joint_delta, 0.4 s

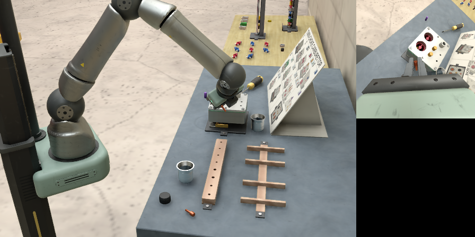R joints 16 31 -24 101 55 78 15, 519 -146 126, 23 65 -72, 94 4 34, 10. Torso joints 478. Base. Camera -150 -1234 746, 37 80 -47, 90 -44 -4

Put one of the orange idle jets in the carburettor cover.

R531578528429602606583490 B500500500
